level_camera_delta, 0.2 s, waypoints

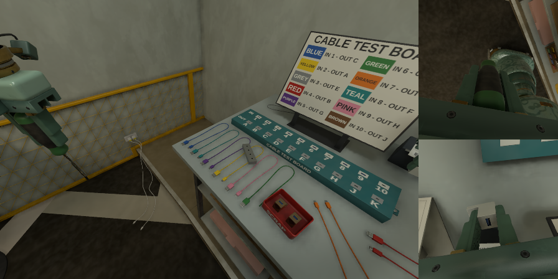R 641 390 295, 7 100 6, -73 1 69, 23. L -307 204 226, 0 100 0, 100 0 -7, 29. Base. Camera 475, 0 68 74, 100 0 0

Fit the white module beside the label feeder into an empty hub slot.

R501501499500500500478 L500499499500499500490 B448480455
